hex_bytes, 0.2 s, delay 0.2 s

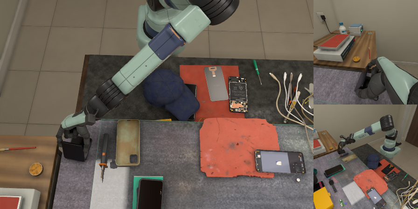R -269 918 296, -12 80 -58, -98 0 21, 45, tips 16 6 124, 16 88 125, 6 44 65, -10 41 57, -22 41 52. Camera 975, 0 90 44, 100 0 0

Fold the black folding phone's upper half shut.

7527FD82D7FA7EA7FBB0A7F47F680980080080080080D7ED800800800800800800
